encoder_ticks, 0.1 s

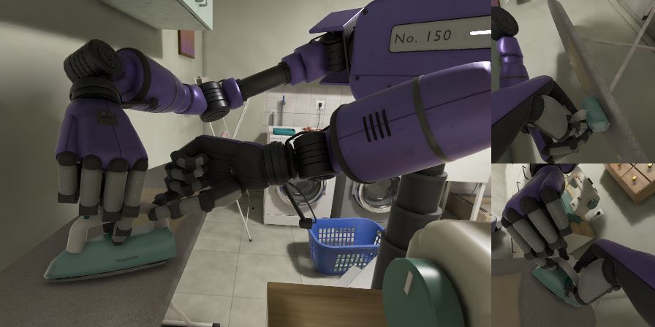R joints 64 35 -46 74 86 -76 -62, 898 -299 856, 18 1 -98, 10 99 3, 11, tips 26 56 217, 28 109 218, 11 76 121, -17 72 107, -37 70 98. L joints 93 2 -118 91 -16 -38 40, 815 -280 875, 92 -23 -33, 24 97 -1, 6, tips 20 -59 217, 30 -102 218, 11 -79 110, -18 -75 98, -39 -73 89. Torso joints 415. Camera 1043 200 1132, -67 -68 -29, -72 69 4
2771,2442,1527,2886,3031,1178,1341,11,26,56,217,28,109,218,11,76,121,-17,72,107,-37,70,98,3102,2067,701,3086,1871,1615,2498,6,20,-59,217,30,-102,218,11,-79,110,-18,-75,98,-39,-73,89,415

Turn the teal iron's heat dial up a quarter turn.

2770,2441,1527,2885,3032,1179,1339,0,26,61,216,28,106,217,10,76,121,-17,72,107,-36,69,98,3105,2066,699,3083,1873,1624,2497,0,21,-77,211,31,-85,212,11,-78,110,-18,-76,97,-38,-72,89,415
